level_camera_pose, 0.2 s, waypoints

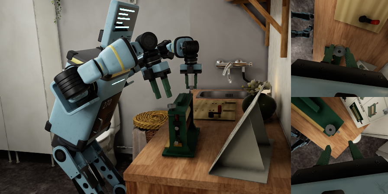R 55 231 1089, 26 96 -6, 62 -21 -76, 52. L 230 288 1537, 0 100 0, 96 0 -27, 32. Base. Camera 1381, -1 21 98, 100 6 0
R514558522526596494562479424052 L557572634500600500596500473032 B500500500

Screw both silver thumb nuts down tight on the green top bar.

R516558525520598496573482434052 L555567622500600500597500474028
